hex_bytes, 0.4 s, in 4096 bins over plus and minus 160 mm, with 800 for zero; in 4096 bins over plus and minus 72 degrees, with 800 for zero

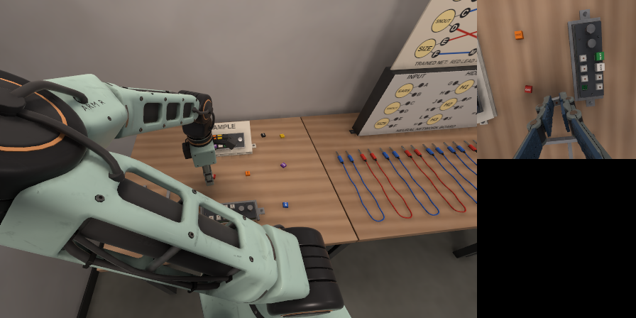R -97 558 388, 1 100 1, 25 1 -97, 15. Base. Camera 664, 0 77 64, 100 0 0

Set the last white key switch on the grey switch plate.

79DAFA9F17F680B8CAF1C800800800
